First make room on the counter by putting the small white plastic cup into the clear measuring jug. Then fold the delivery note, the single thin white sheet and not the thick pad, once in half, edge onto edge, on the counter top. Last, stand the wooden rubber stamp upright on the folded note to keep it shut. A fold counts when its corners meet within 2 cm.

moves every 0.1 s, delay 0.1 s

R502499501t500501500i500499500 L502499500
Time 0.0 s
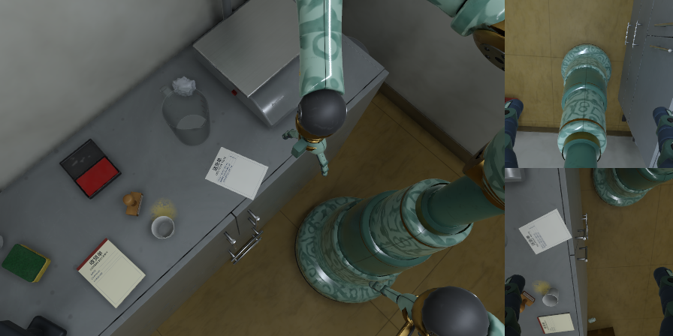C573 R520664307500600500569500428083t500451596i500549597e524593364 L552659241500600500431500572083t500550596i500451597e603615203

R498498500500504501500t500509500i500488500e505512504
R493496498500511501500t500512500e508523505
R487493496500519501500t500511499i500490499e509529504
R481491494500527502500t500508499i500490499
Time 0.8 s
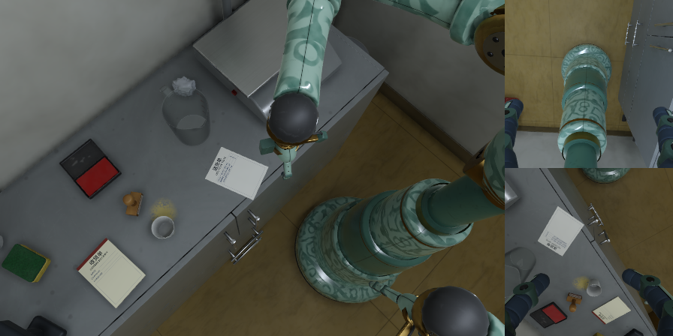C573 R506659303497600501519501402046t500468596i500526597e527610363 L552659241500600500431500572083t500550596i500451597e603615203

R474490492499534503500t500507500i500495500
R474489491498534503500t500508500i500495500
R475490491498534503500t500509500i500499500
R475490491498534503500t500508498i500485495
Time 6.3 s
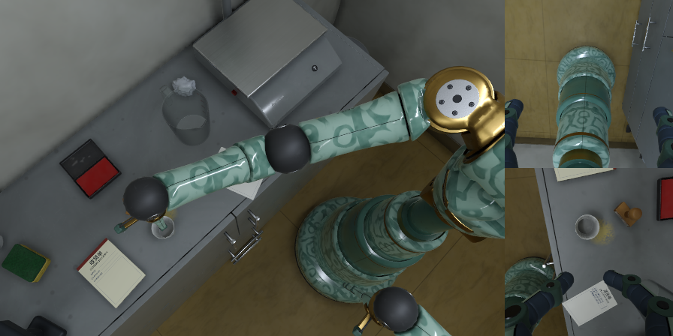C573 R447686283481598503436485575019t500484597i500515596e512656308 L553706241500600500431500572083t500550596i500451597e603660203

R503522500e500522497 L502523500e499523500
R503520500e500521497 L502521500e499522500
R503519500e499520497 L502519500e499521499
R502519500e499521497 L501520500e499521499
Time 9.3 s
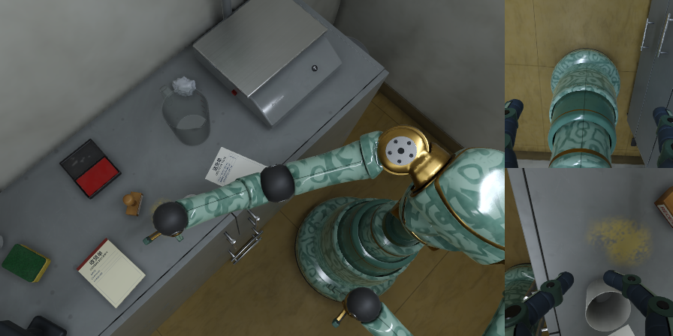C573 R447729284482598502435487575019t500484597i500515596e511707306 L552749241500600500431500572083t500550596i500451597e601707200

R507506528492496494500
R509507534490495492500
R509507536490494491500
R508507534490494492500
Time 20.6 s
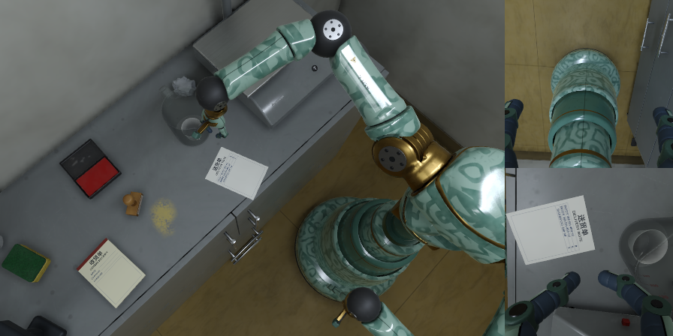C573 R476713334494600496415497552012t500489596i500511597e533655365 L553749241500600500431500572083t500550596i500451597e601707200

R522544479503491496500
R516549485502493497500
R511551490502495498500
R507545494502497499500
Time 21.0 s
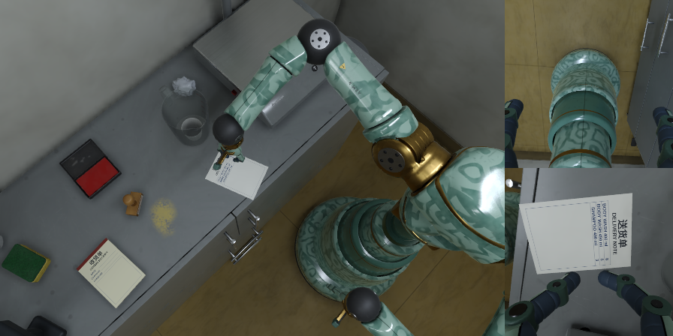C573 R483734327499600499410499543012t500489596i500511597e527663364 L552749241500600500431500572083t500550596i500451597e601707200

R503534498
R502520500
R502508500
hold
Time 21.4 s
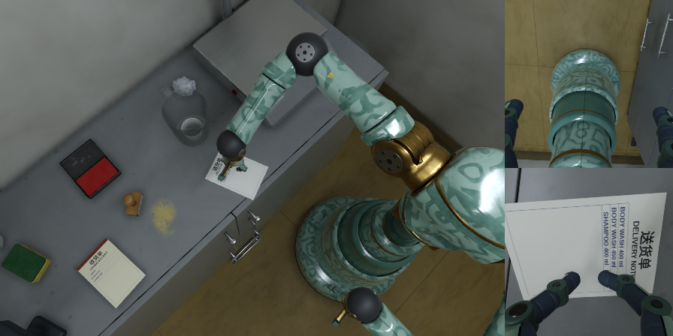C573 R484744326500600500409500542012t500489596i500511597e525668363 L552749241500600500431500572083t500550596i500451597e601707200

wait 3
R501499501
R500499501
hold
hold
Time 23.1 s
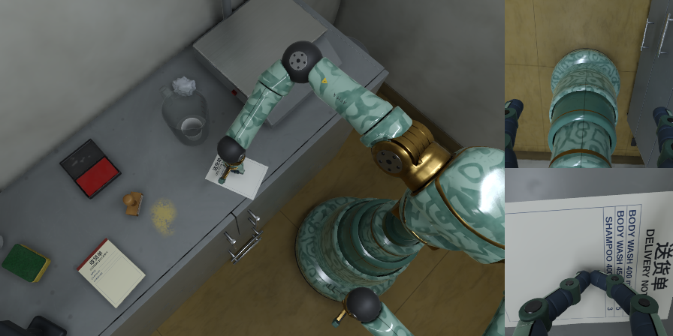C573 R483753326500600500409500542000t500496597i500505598e523675362 L552749241500600500431500572083t500550596i500451597e601707200

R511503490t500509495i500487493
R514502487t500511494i500483491
R515502485
R516502484
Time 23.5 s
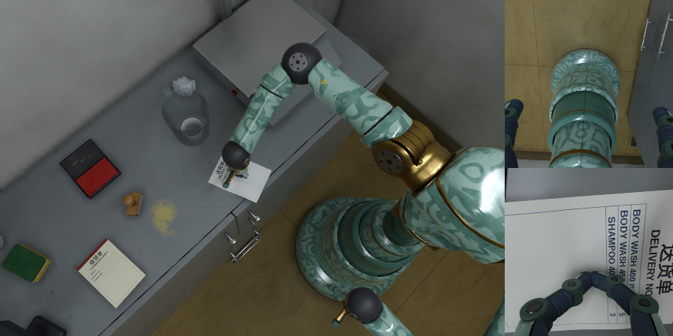C573 R487753322499600500409499542000t500499596i500504596e523676362 L552749241500600500431500572083t500550596i500451597e601707200

R516502485
R515502487
R513502489
R508502493
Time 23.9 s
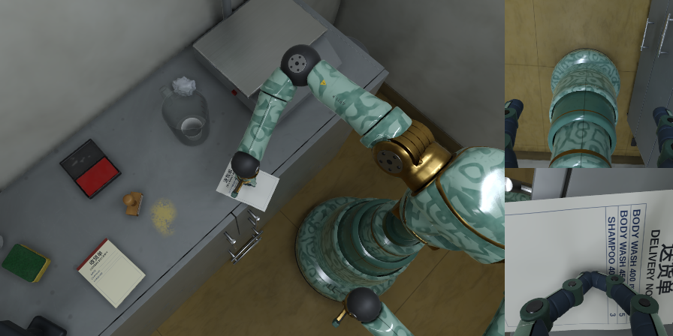C573 R492753317499600500409499542000t500499596i500504596e522677362 L553749241500600500431500572083t500550596i500451597e601707200

hold
R503502499
hold
hold
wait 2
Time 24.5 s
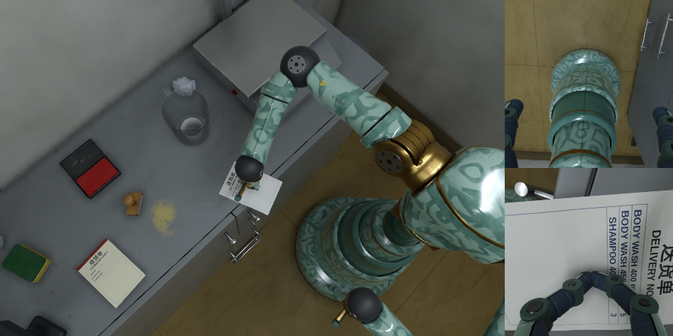C573 R494753315499600500409499542000t500499596i500504596e522678362 L552749241500600500431500572083t500550596i500451597e601707200

hold
hold
Re501508502 Le500501500
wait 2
Re501506501 Le500500500
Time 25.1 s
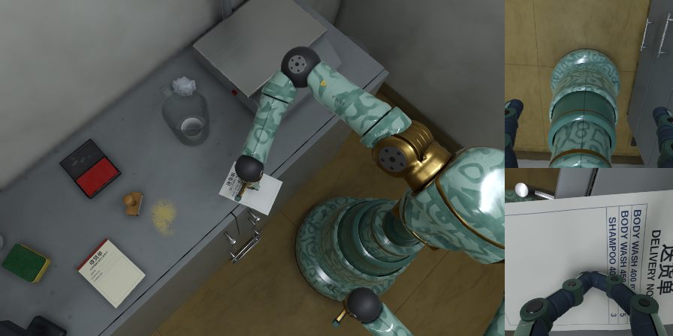C573 R494753315499600500409499542000t500499596i500504596e523679363 L553749241500600500431500572083t500550596i500451597e601707200

hold
hold
hold
Re501506501 Le500499500
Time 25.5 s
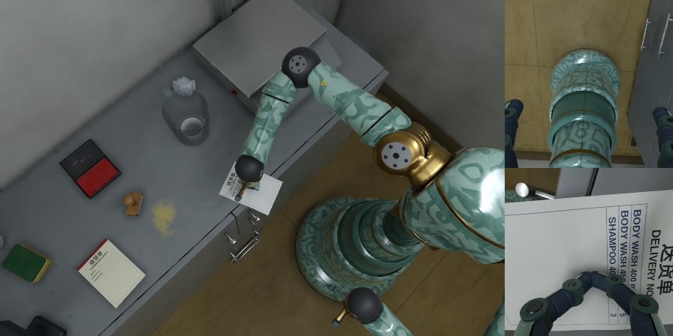C573 R494753315499600500409499542000t500499596i500504596e523680363 L553749241500600500431500572083t500550596i500451597e601707200

hold
hold
R503497500502499503500t500509495i500485492
R505492499504500508500t500497500i500498498e503502503 Le500500500
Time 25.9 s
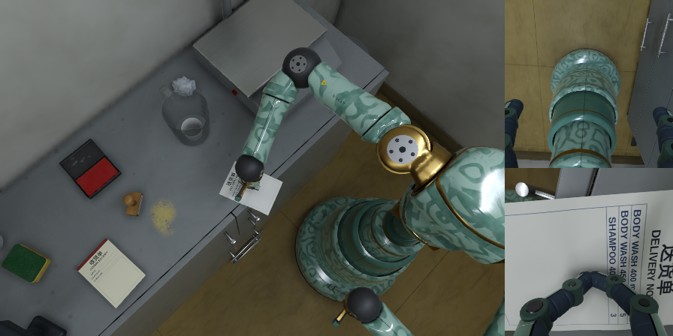C573 R494753315499600500409499542000t500499596i500504596e524681363 L553749241500600500431500572083t500550596i500451597e601707200

R507487497505500513500t500479502i500516501
R509483495507500515500t500476501i500526500
R512486494508500516500t500477500
R514491491508500517500
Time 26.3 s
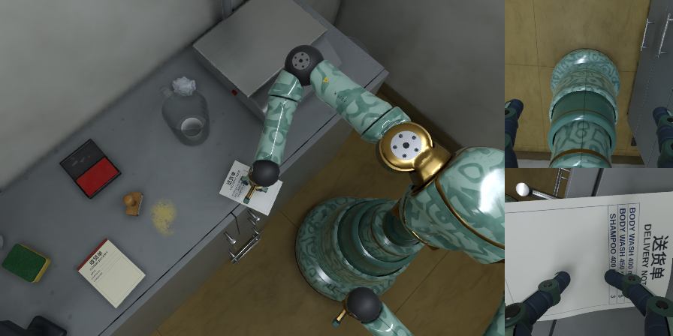C573 R497748314477597510412475540038t500475597i500524597e525681365 L553749241500600500431500572083t500550596i500451597e601707200

R517496488508500518500
R518498487508500518500
R518499486508500517500
R519500486508500517500
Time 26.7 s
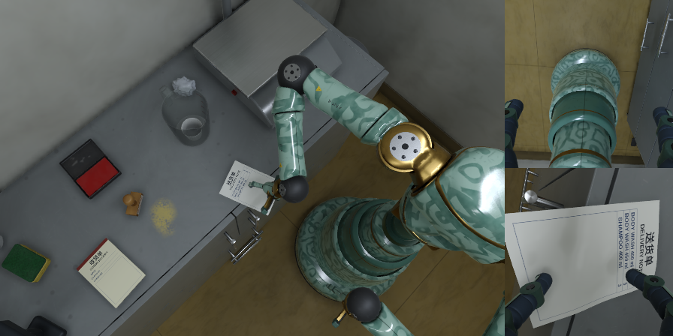C573 R502746310456588520420452536050t500469597i500530597e521684361 L552749241500600500431500572083t500550596i500451597e601707200

R519500486508500517500
R518500487508500517500e481521462
R515502491506501515500e485517464
R513505493505500512500e484506461
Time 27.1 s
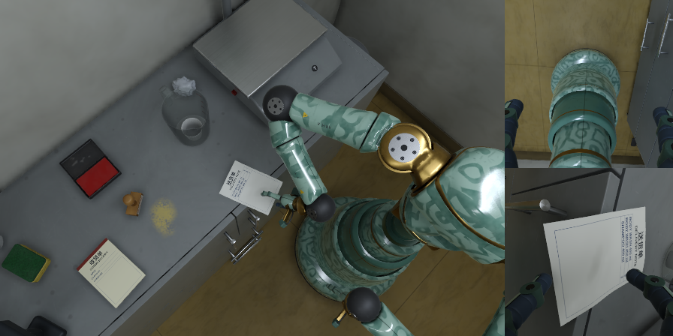C573 R510747304435570529436429529050t500469597i500530597e512694344 L552749241500600500431500572083t500550596i500451597e601707200

R510510499504500508500e487500466
R508515505
R508519508
R507520509e505514503 L502499501
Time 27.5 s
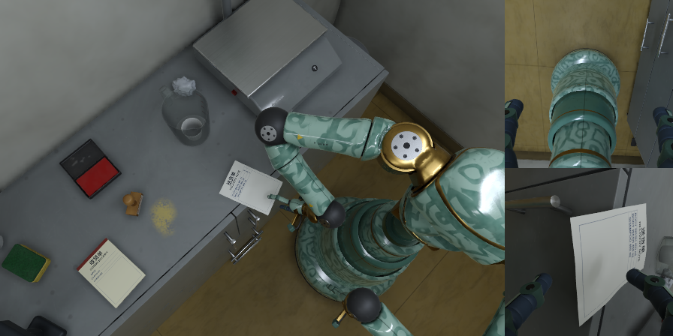C573 R513753305430564531442423527050t500469597i500530597e509696335 L552749241500600500431500572083t500550596i500451597e601707200

R504514506e505512505
R502506503
hold
hold
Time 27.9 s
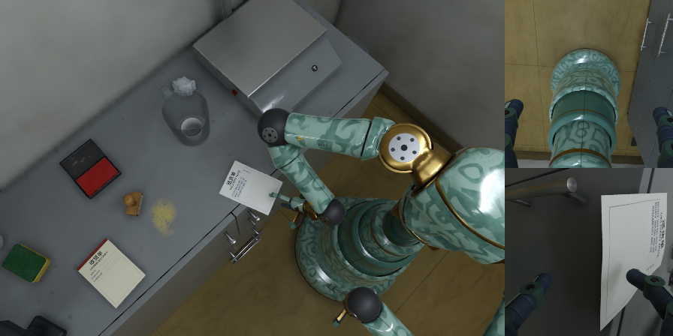C573 R514757306430564531442423527050t500469597i500530597e510699336 L553749241500600500431500572083t500550596i500451597e601707200

R501499501t500501499i500498500
R496499503t500505499i500495500
R490499505t500505500i500495500
R487499507t500505500i500495500
R487499507t500505500i500495500
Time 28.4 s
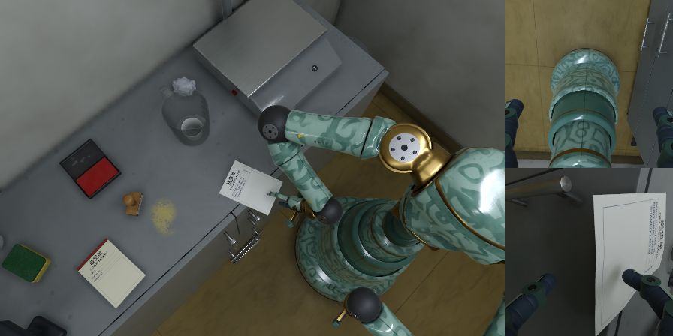C573 R511757308430564532442423527041t500474596i500526597e511697340 L553749241500600500431500572083t500550596i500451597e601707200

R488499506t500505500i500495500
R490499505t500505500i500495500
R494499503t500505500i500495500
Rt500505500i500495500
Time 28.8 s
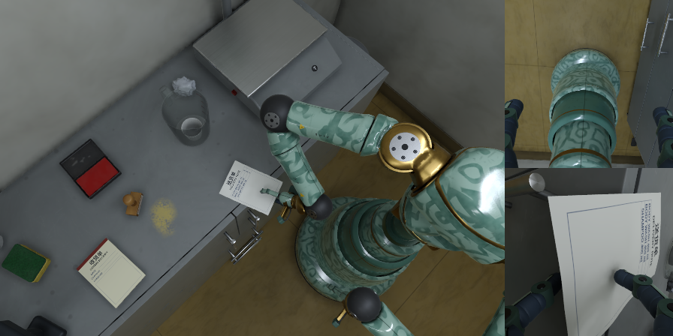C573 R506757310430564532441423527030t500480596i500521597e512695344 L553749241500600500431500572083t500550596i500451597e601707200

Rt500505500i500495500
Rt500504500i500495500
Rt500504500i500495500
Rt500504500i500495500
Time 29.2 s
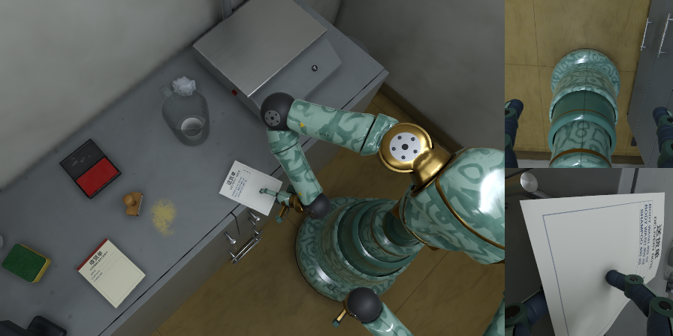C573 R505757310430564531442423527020t500485596i500516597e512695344 L553749241500600500431500572083t500550596i500451597e601707200

R501497500t500504500i500495500
R501495500t500504500i500495500
R501492500t500504500i500495500
R501491501t500504500i500495500
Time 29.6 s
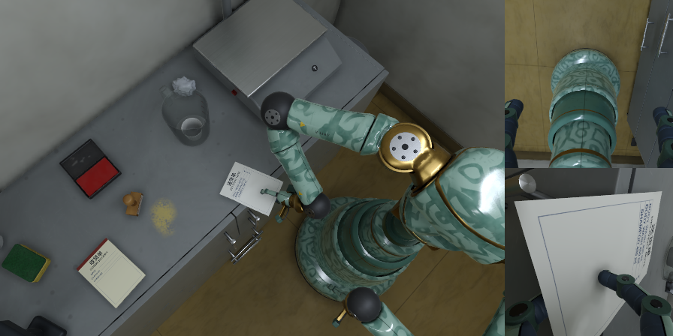C573 R505756310430564531442423527008t500491596i500510597e512694345 L553749241500600500431500572083t500550596i500451597e601707200

R501490501t500504500i500495500
R501489501t500505500i500495500
R500489501t500505500i500495500
R499489501t500505500i500494500
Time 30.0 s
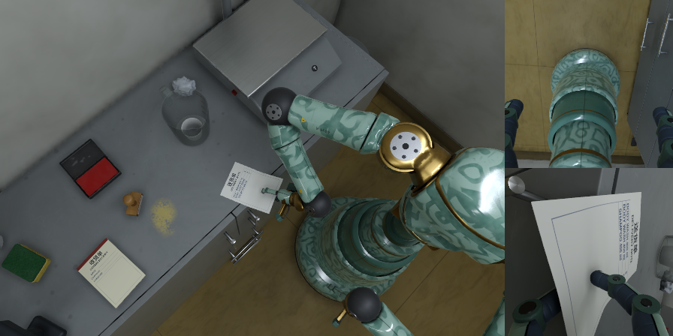C573 R505752311430564531442423527000t500495596i500505597e513692346 L553749241500600500431500572083t500550596i500451597e601707200

R500491500t500506499i500493499
R500492500
R499492501498500497500t500508496i500488494
R498490502496500493500t500509496
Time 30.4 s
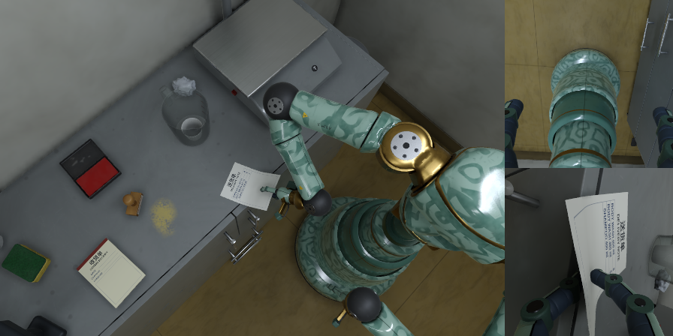C573 R504748311431565531441424527000t500495598i500506599e514690350 L553749241500600500431500572083t500550596i500451597e601707200

R497487503495500488500
R495484503494500485500
R493483504492500483500
R493482504492500483500
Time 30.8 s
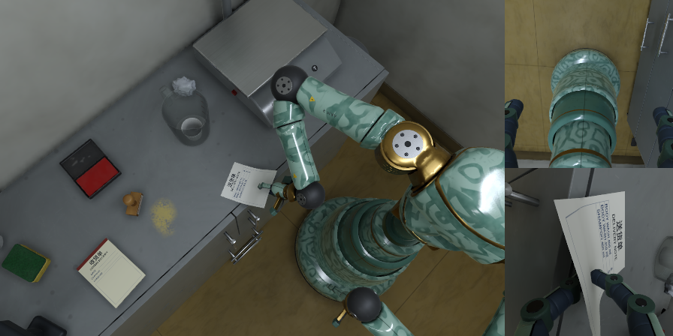C573 R502743312444579526428438533000t500495598i500505599e521684360 L553749241500600500431500572083t500550596i500451597e601707200

R491481505492500483500
R489481506492500483500
R487481506492500483500
R486480507492500483500i500488495
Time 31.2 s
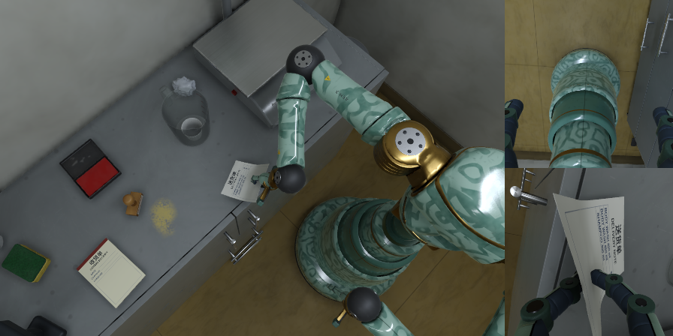C573 R499737314463591517417460538000t500495598i500505598e527682366 L553749241500600500431500572083t500550596i500451597e601707200

R486479508492500483500
R485479508492500483500
R483478510492500483500
R483479511492500484500
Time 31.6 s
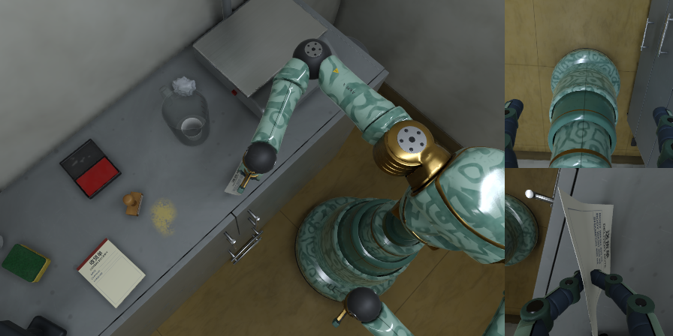C573 R492728317487599506410486541000t500495598i500505598e529681369 L553749241500600500431500572083t500550596i500451597e601707200

R486485512492500484500
R489492513493499483500
R490496513493499483500
R490498513492500483500
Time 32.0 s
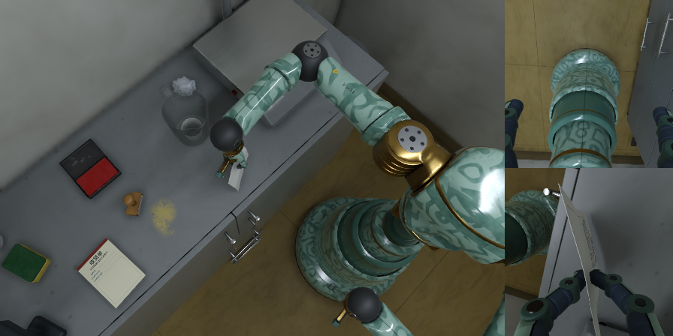C573 R486722321512599494410513541000t500495598i500505598e527681367 L553749241500600500431500572083t500550596i500451597e601707200

R490499513492500484500
R491498513493500485500
R494498510495500488500
R497499506496500492500
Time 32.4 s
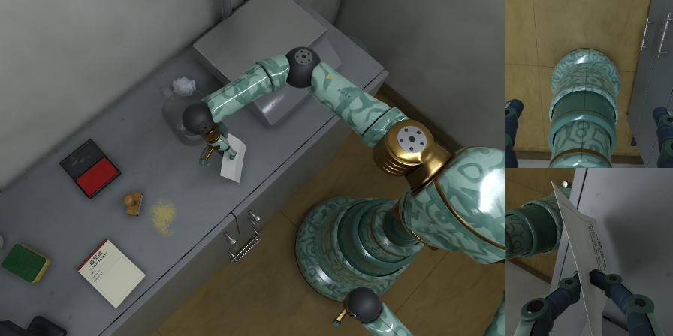C573 R481721327537591482417541538000t500495598i500505598e522681362 L553749241500600500431500572083t500550596i500451597e601707200

R499499503
hold
hold
hold
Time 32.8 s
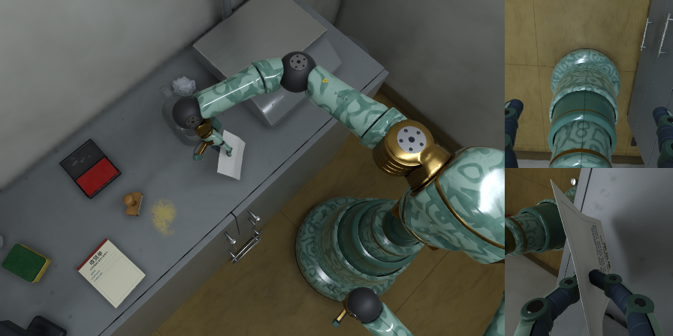C573 R480721328542589480419546536000t500495598i500505598e521681361 L553749241500600500431500572083t500550596i500451597e601707200

hold
hold
R502500500
R502500500500500499500
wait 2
R502499500498503503500
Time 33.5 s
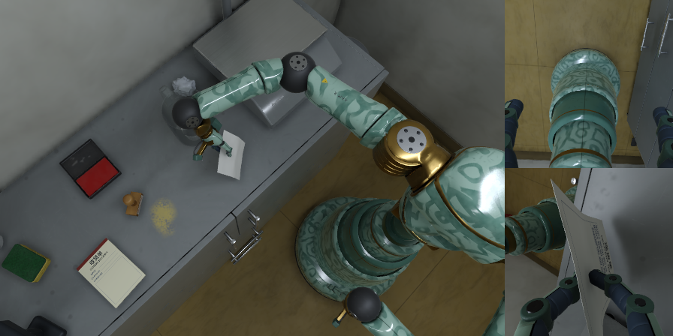C573 R480722328543588480420547537000t500495598i500505598e521681360 L553749241500600500431500572083t500550596i500451597e601707200

R502499501496506505500
R502498501493510507500
R502498501492512508500
R503499501491513508500e516505515 Le500500500
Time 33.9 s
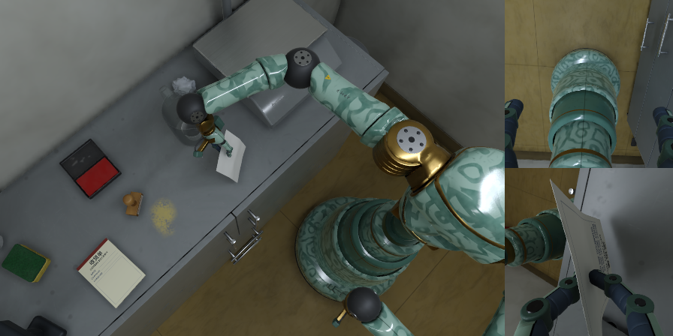C573 R480722328535589472420544541000t500495598i500505598e524681364 L553749241500600500431500572083t500550596i500451597e601707200

R502501501492512507500
R500508501494508505500
R499514501498503503500
R498514501502501507500
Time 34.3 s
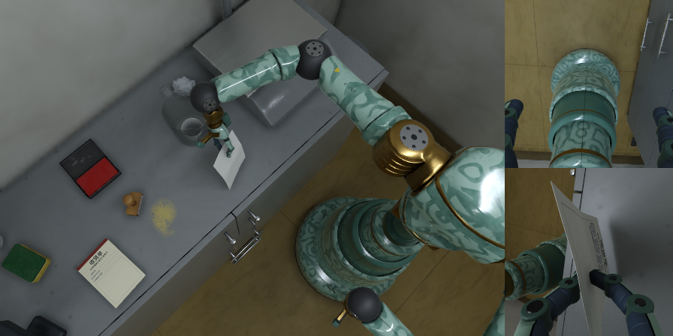C573 R479724329520588457423542549000t500495598i500505598e530682369 L553749241500600500431500572083t500550596i500451597e601707200

R497510502505500512500
R499506502507500515500
R501504501507500516500
R502503500508500517500
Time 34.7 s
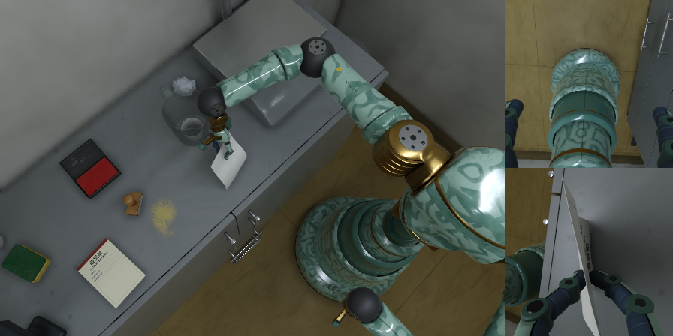C573 R478729329505593464418524551000t500495598i500505598e534683372 L553749241500600500431500572083t500550596i500451597e601707200

R501503500508500518500
R502503499508500517500
R503503499508500517500
R503503500508500517500e510502506
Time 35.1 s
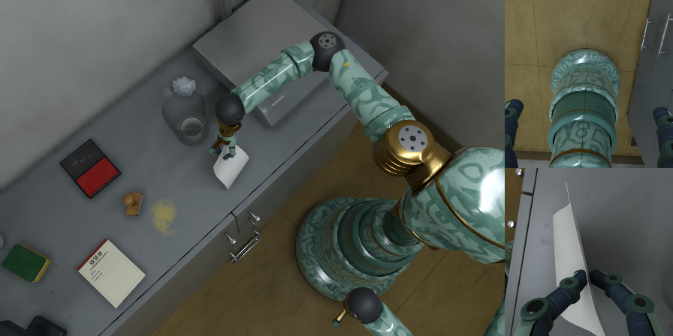C573 R478730329481595475415497552000t500495598i500505599e539682376 L553749241500600500431500572083t500550596i500451597e601707200

R503504500507500518500
R503504499507500518500
R503503499507500517500
R503503499508500517500
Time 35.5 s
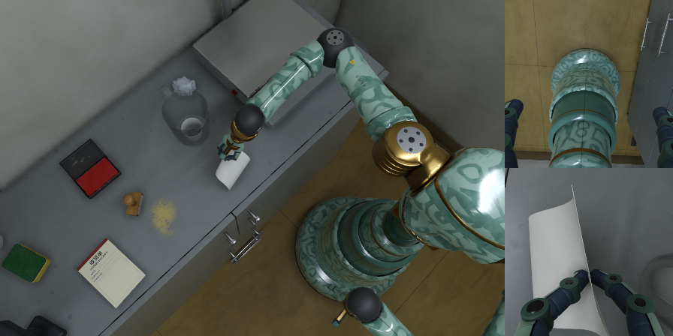C573 R478732329459590483418473551000t500495598i500505599e543683377 L553749241500600500431500572083t500550596i500451597e601707200

R503504499508500517500
R503504499508501517500
R503504499509501517500e501507500 Le499500501
R503504500509500518500
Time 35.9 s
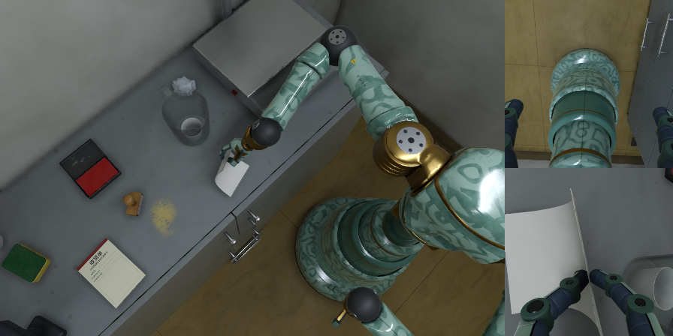C573 R478734329436577494430445546000t500495598i500505599e545684378 L553749241500600500431500572083t500550596i500451597e601707200

R503504500509500518500
R503505499508500517500
R502505499508500517500
R502505500508500518500e484499491
